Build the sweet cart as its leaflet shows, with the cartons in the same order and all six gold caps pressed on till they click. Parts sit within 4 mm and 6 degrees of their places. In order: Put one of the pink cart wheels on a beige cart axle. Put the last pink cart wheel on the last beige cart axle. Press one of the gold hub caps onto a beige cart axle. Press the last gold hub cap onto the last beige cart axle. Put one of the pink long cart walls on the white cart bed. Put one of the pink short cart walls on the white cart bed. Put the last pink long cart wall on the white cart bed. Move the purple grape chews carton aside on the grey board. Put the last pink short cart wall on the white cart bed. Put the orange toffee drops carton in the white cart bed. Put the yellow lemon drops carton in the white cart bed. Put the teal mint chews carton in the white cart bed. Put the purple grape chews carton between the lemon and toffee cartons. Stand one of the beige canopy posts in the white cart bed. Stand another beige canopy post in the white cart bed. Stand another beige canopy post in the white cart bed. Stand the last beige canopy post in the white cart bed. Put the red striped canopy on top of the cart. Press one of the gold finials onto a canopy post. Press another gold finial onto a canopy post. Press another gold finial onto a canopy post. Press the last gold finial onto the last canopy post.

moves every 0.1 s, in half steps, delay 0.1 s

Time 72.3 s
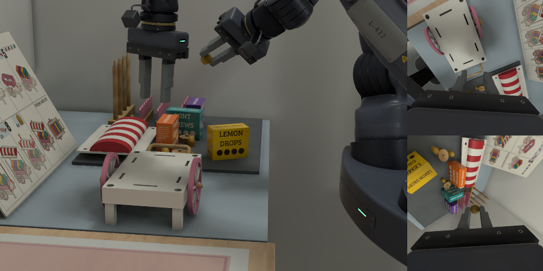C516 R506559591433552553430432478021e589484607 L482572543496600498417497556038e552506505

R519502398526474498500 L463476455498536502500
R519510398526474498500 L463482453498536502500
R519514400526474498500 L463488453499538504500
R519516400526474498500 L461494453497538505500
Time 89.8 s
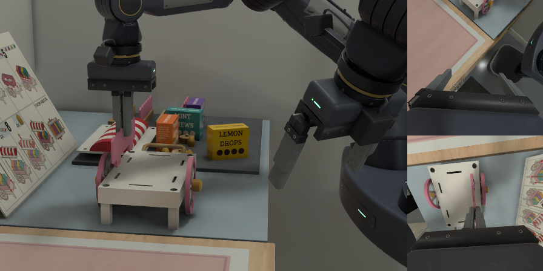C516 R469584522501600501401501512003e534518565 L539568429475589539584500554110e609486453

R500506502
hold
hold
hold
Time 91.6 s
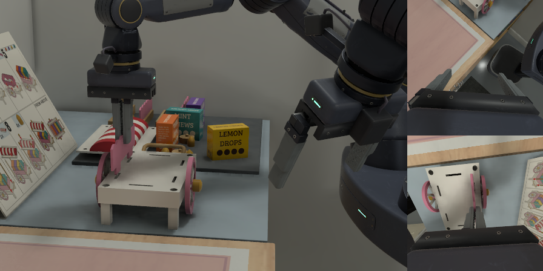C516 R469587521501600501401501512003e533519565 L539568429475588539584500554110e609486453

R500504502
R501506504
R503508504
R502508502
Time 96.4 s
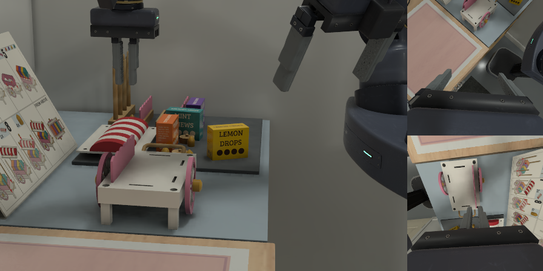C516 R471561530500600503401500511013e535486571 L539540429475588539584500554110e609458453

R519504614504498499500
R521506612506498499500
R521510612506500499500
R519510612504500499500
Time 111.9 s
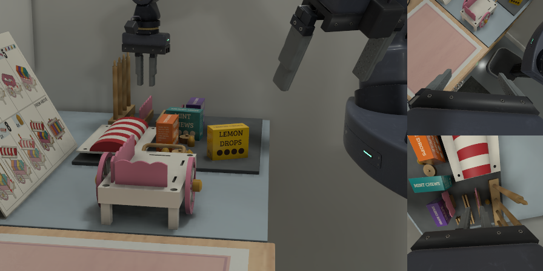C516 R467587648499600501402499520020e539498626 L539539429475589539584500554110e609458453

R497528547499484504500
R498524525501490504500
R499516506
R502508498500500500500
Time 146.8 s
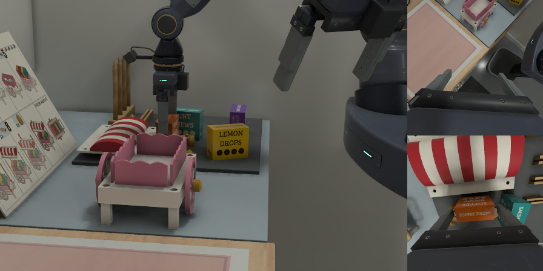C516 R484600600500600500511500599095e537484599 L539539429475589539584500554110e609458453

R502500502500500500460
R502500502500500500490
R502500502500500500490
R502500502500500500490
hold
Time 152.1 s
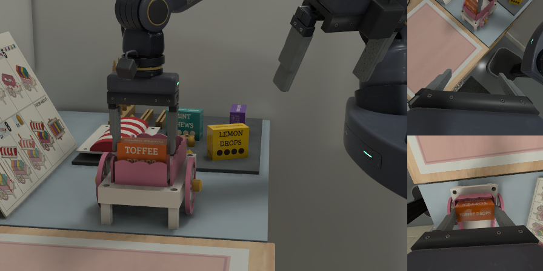C516 R480586505500600500401500511082e533497556 L539540429475588539584500554110e609458453

R502500502500500500514
hold
hold
hold
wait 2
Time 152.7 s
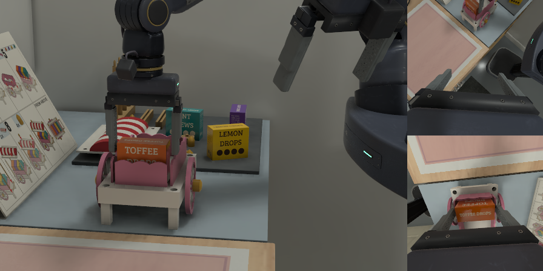C516 R480586505500600500401500511096e532498556 L539540429475588539584500554110e609458453

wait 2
R502464502
R503434506500500500506
R511436523498496500500
R523458547500492500500
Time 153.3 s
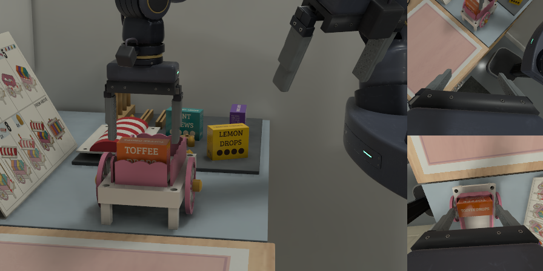C516 R480579505500600500401500511096e534494557 L539540429475588539584500554110e609458453

R536478576500488500500
R545490594500484500500
R548500602500484500500
R548506602500486500500
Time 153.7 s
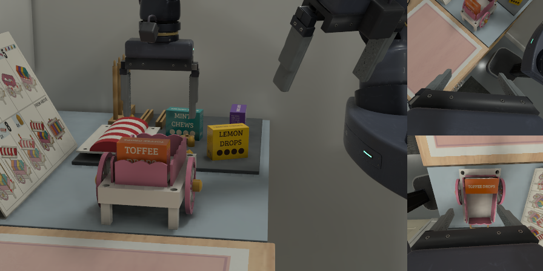C516 R487573520500600500400500502102e539482570 L539540429475588539584500554110e609458453

R547510600500486500500
R547510600500484500500
R550512602500484498500
R550514602502486498500
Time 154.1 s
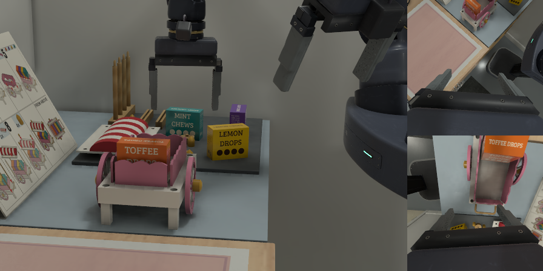C516 R496575539499600500400499492102e546473586 L539540429475588539584500554110e609458453

R548516602502486500500
R547518600500484500500
R547520598500484500500
R547524596500486500500
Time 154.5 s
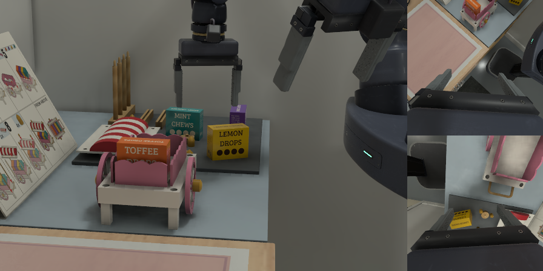C516 R507579563500600500402500479102e554469600 L539540429475588539584500554110e609458453

R544530590500486500500
R539534583500488500500
R526532555502490500500
R515528530502494500500
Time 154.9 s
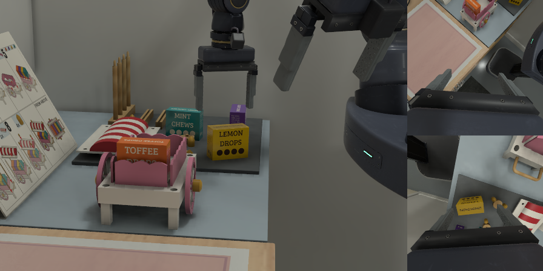C516 R516586582499600499405499469102e560467609 L539539429475588539584500554110e609458453

R505514509
R503504504
R502498502500500500500
hold
hold
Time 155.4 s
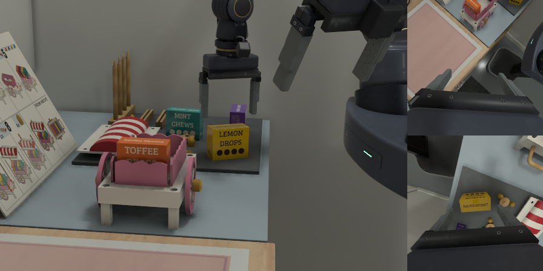C516 R518589586500600500406500467102e559468611 L539539429475589539584500554110e609458453

hold
hold
R502500500
hold
R502500500
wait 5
R500522500
R500544500
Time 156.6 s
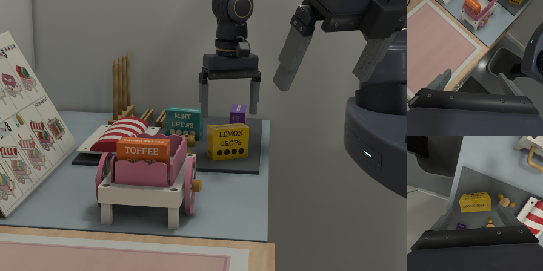C516 R518590586500600500406500467102e559468611 L539539429475589539584500554110e609458453

R500550502
R500540502
R502524502
R502508500
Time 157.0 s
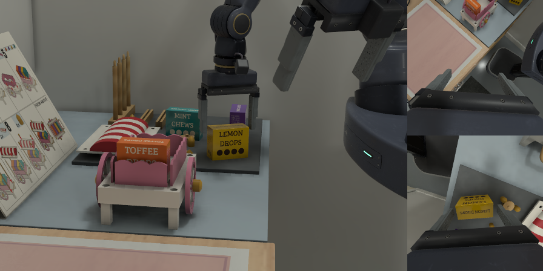C516 R518599586500600500406500467102e551473609 L539539429475589539584500554110e609458453

hold
R502498502500500500460
R502498502500500500460
R502498500500500500460
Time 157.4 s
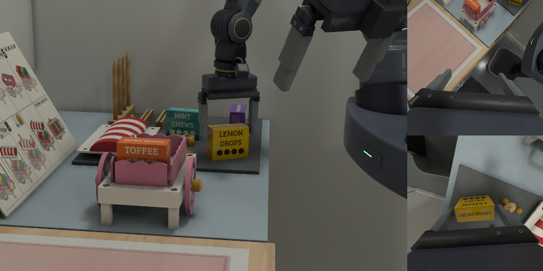C516 R518600586500600500406500467102e550474608 L539539429475589539584500554110e609458453

R502500500500500500460
R500500502500500500460
R500500502500500500490
R500500502500500500490
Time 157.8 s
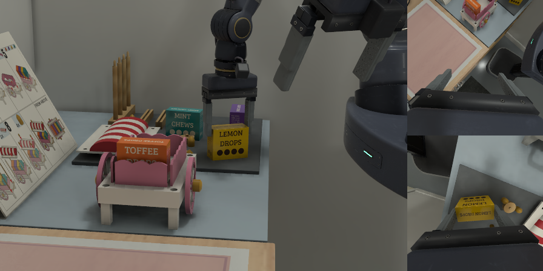C516 R518600586500600500406500467082e550474608 L539539429475589539584500554110e609458453

R500500502500500500490
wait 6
R502488502
R500474498
R494446487500506500500
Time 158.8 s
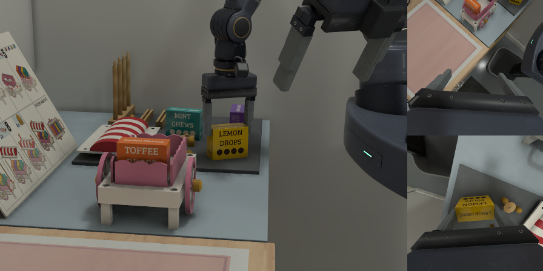C516 R518600586500600500406500467082e551473609 L539540429475589539584500554110e609458453

R486424472500512500500
R474422451500516500500
R464434435500516500500
R456446424500516500500
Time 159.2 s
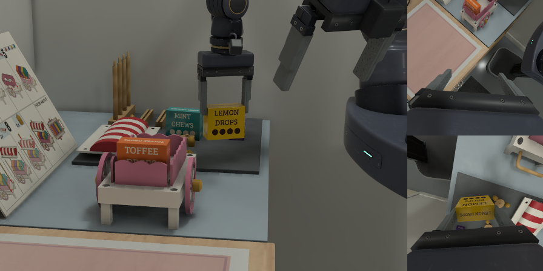C516 R514586580500600500403500474082e558468608 L539539429475589539584500554110e609458453

R453456418498516500500
R453462414498516500500
R453468414500518500500
R453472414500518502500
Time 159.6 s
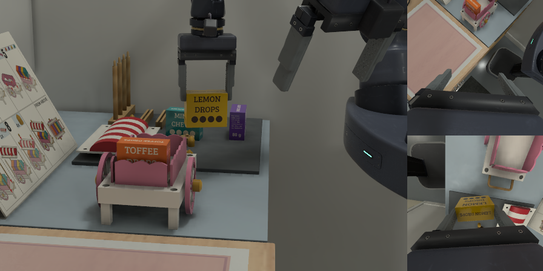C516 R504576563500600500401500486082e554468600 L539539429475589539584500554110e609458453

R450474412500516502500
R451476414500516500500
R451480414498516500500
R453488416498516502500
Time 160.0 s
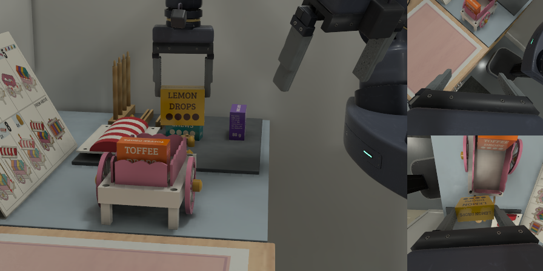C516 R493570543501600500400501499082e546473587 L539540429475589539584500554110e609458453

R456496422500514502500
R467508440500512500500
R479520465498508500500
R492520487498504502500
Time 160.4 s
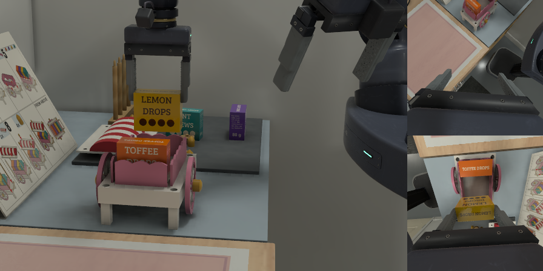C516 R484569527501600500400501510082e539481574 L539540429475589539584500554110e609458453

R500514498
hold
hold
hold
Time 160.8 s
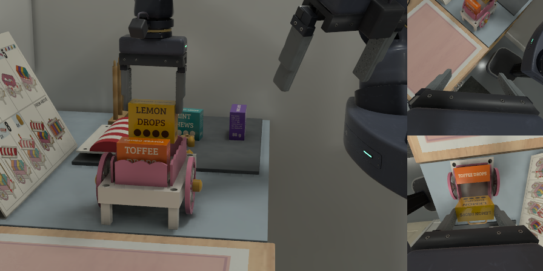C516 R482573524500600500401500511082e537483572 L539539429475588539584500554110e609458453

hold
hold
R503498504
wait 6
R500502502
R500510502
R502524502
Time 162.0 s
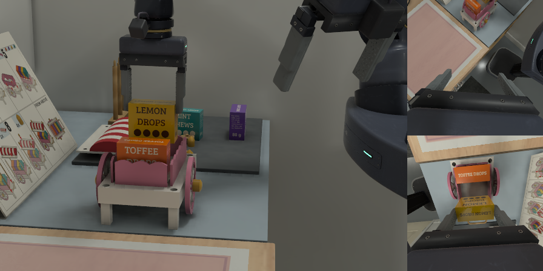C516 R482573525500600500401500511082e537483572 L539540429475588539584500554110e609458453

R502536502
R502540502
R502536502
R502528502
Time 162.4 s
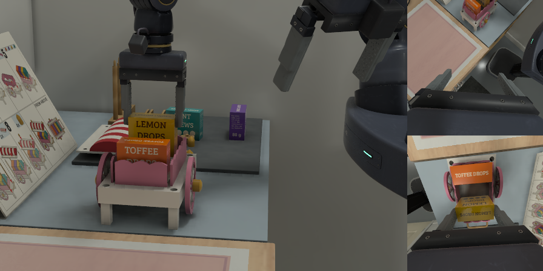C516 R482580525500600500401500511082e535486571 L539540429475588539584500554110e609458453

R502520502
R502510502
hold
hold
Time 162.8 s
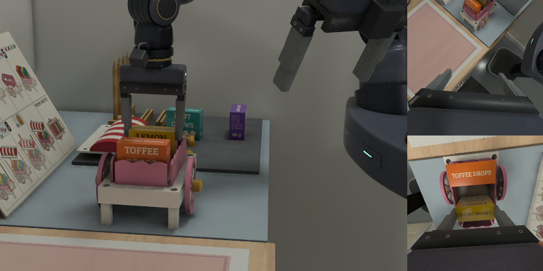C516 R482585525500600500401500511082e534488570 L539540429475588539584500554110e609458453

R500500502500500500514
hold
hold
hold
hold
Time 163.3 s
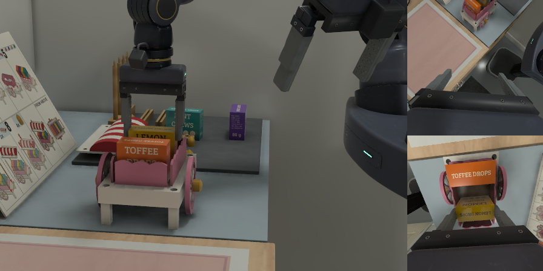C516 R482585525500600500401500511084e534488570 L539540429475588539584500554110e609458453

hold
hold
hold
R502466502
R503436506500500500506
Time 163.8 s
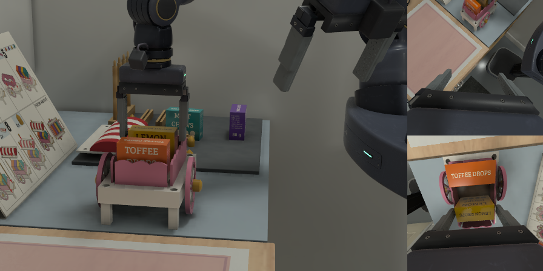C516 R482585525500600500401500511096e534488570 L539540429475588539584500554110e609458453

R506438525
R508458551500502500500
R508478582500504500500
R511492599500504500500
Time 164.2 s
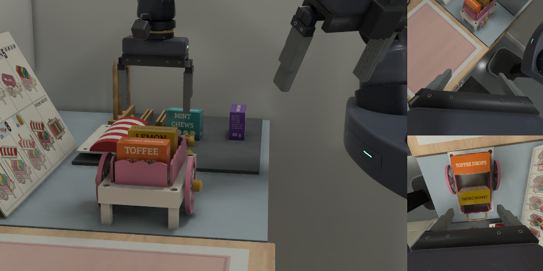C516 R483574530500600500401500512102e538482575 L539540429475588539584500554110e609458453

R514500607500504500500
R514502609500504500500
R512506609500504500500
R512510609500504500500
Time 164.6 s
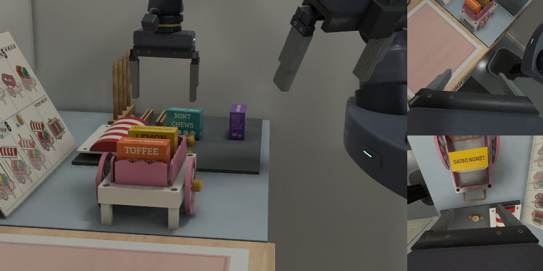C516 R486574555499600500401499515102e543476589 L539539429475588539584500554110e609458453

R512512609
R514512605500504500500
R514512605
R512514609500504498500
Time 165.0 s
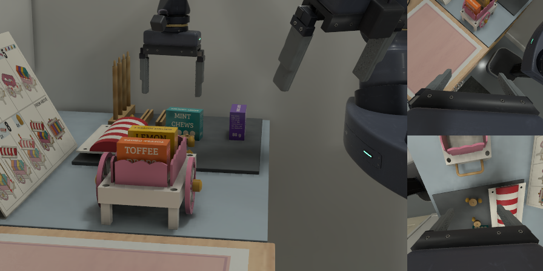C516 R488577578499600500402499518102e548474601 L539539429475588539584500554110e609458453

R512516609500504500500
R512518605500504500500
R513520603502504500500
R513524601502504500500
